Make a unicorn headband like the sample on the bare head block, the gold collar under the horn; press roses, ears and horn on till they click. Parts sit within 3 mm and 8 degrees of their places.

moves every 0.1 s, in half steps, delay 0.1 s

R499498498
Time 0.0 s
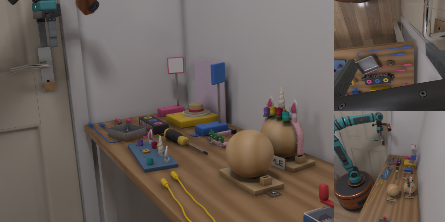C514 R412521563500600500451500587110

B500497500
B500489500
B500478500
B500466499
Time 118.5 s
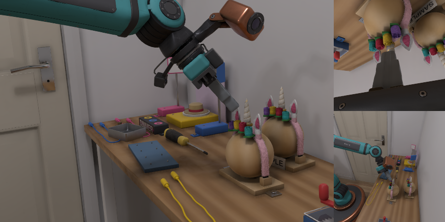C514 R534553451561579492513500599000

R510510501
R507500503
R506496501
R504496502
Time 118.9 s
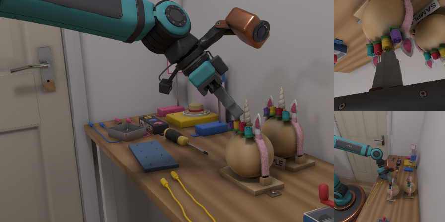C514 R536556452561579492513500599000

R504496502
R504498502
R504498502
R503498501
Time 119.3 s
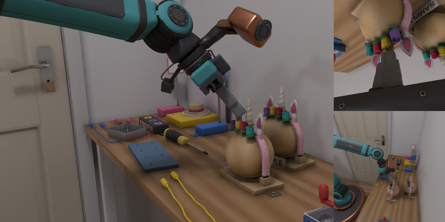C514 R537556452561579492513500599000

R503498501
hold
hold
hold
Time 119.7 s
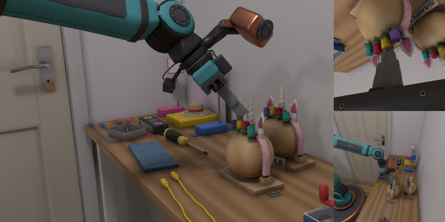C514 R538556452561579492513500599000

R500498500
hold
R503498501
hold
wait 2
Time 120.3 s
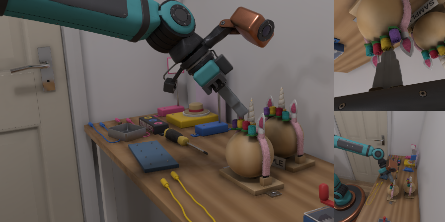C514 R538556453561579492513500599000

hold
R494498499
R493498497
R492498496
R492498496
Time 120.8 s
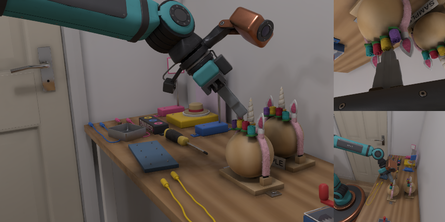C514 R538556453561579492513500599000

R493498497
R493496497
R493496497
R493496497
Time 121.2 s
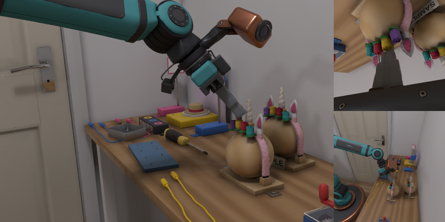C514 R537556452561579492513500599000

R493498497
R493498497
R491496497
R478492500
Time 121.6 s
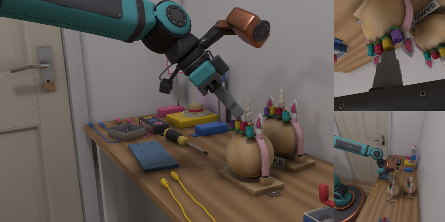C514 R536556452561579492513500599000

R463488505
R442480510
R427476510
R420472510
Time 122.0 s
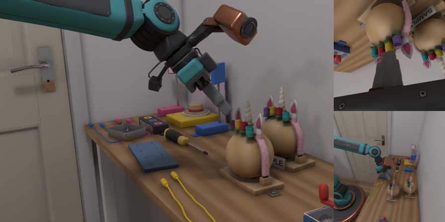C514 R529554453561579492513500599000

R423476510
R439480509
R455486508
R476492504
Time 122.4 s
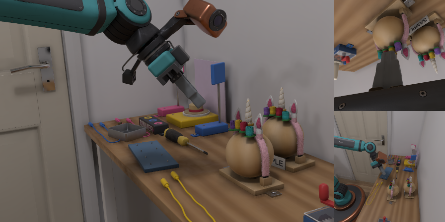C514 R516549454561579492513500599000

hold
hold
hold
R496496498500500500540
R497496499500500500540
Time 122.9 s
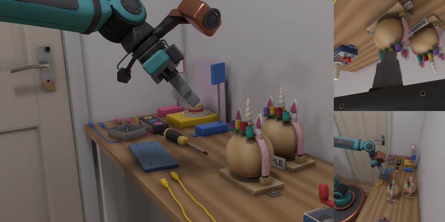C514 R514549455561579492513500599000

R497498499500500500540
R499498498500500500540
R499498498500500500540
R499498498500500500529
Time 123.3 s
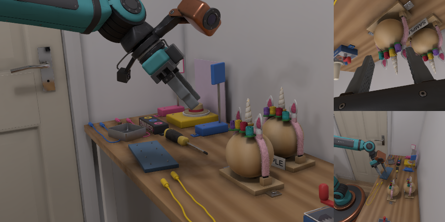C514 R514549455561579492512500599061

hold
hold
hold
hold
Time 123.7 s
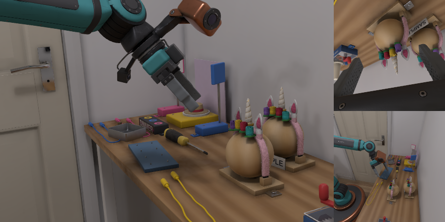C514 R514549455561579492513500599090

hold
hold
hold
hold
